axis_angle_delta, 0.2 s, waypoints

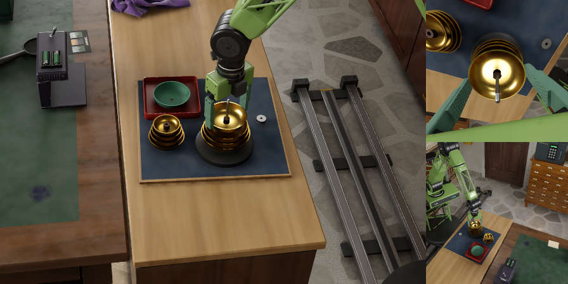R 740 57 129, 0 0 -100, -52 -86 0, 99. Camera 399 1276 1332, 20 -67 -72, -94 -34 5

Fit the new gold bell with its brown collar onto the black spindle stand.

position: 0.0 0.0 -1.4; rotation: -0.11 -0.99 0.04 0.1; gripper: 9.3
